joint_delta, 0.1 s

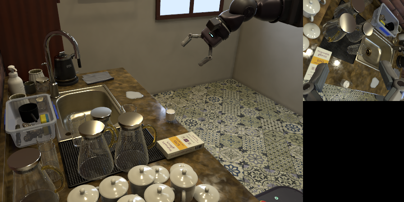R joints -76 10 10 -5 -44 132, 215 619 1205, 23 68 -69, 72 35 59, 70. Torso joints 840. Camera -418 1051 1454, 79 -38 -48, -42 -91 1

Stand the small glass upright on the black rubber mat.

R572501501581567507500
